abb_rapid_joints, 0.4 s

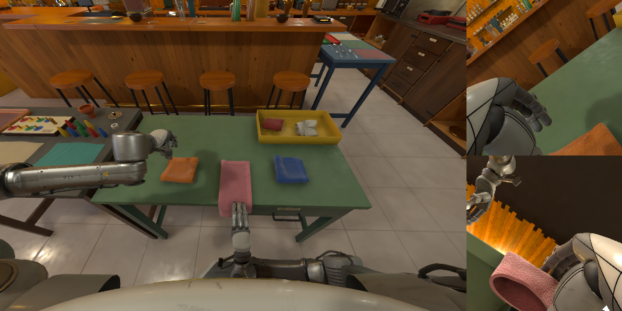R joints 11 19 -88 75 -107 -100 122, 371 -12 772, 99 3 -10, 10 1 99, 64, tips 12 12 134, 24 91 135, 6 92 135, -11 92 131. L joints 44 73 -69 137 15 -70 88, 560 254 933, 18 -1 -98, -98 1 -18, 42, tips 14 -22 134, 25 -79 135, 7 -80 135, -11 -80 131. Torso joints 720. Base. Head 0 50. Camera 130 2 1415, 64 0 -77, 0 -100 0
T_ROB_R: MoveAbsJ [11.4,18.6,-88.0,74.9,-107.0,-100.5,122.1], vmax, fine, tool0;
T_ROB_R: g_MoveTo 63.8;
T_ROB_R: Set_thumb [12.2,11.6,134.0];
T_ROB_R: Set_index [24.4,91.4,135.4];
T_ROB_R: Set_middle [6.1,91.7,135.3];
T_ROB_R: Set_ring [-11.0,91.6,131.5];
T_ROB_L: MoveAbsJ [43.9,73.0,-68.9,137.2,15.4,-70.5,88.4], vmax, fine, tool0;
T_ROB_L: g_MoveTo 41.9;
T_ROB_L: Set_thumb [13.8,-21.6,134.2];
T_ROB_L: Set_index [24.7,-79.4,135.4];
T_ROB_L: Set_middle [6.8,-80.1,135.1];
T_ROB_L: Set_ring [-11.4,-80.3,131.3];
Set_torso [720.4];
Set_base [0.0,0.0,0.0];
Set_head [-0.1,49.9];

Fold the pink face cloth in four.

T_ROB_R: MoveAbsJ [11.4,19.0,-87.9,76.1,-106.8,-100.2,121.4], vmax, fine, tool0;
T_ROB_R: g_MoveTo 56.2;
T_ROB_R: Set_thumb [12.2,15.2,134.0];
T_ROB_R: Set_index [24.8,88.6,135.5];
T_ROB_R: Set_middle [6.3,89.7,135.0];
T_ROB_R: Set_ring [-11.0,87.3,131.2];
T_ROB_L: g_MoveTo 42.0;
T_ROB_L: Set_thumb [13.5,-21.8,134.0];
T_ROB_L: Set_index [24.7,-80.0,135.4];
T_ROB_L: Set_middle [6.8,-79.4,135.1];
Set_base [-0.1,0.0,0.0];
